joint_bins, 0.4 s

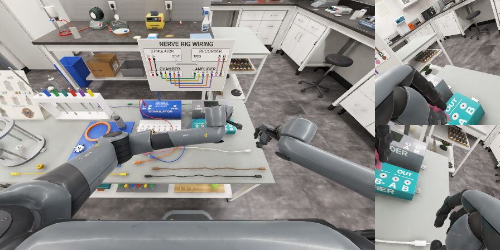R joints -15 82 -15 132 39 -56 77, 446 -332 124, -10 20 -97, 92 -34 -17, 9, tips 18 28 108, 26 64 109, 6 43 75, -13 40 67. L joints 53 14 -72 89 12 -59 71, 553 -200 149, 13 -21 -97, -89 41 -21, 0, tips 17 -37 123, 24 -55 125, 6 -54 124, -14 -43 56. Torso joints 714. Base. Head 0 52. Camera 125 0 662, 62 0 -79, 0 -100 0

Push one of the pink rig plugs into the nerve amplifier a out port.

108 129 127 123 71 127 145 25 128 128 128 128 128 128 128 128 128 128 128 128 162 93 110 52 156 151 91 0 128 128 128 128 128 128 128 128 128 128 128 128 127 128 128 128 128 128
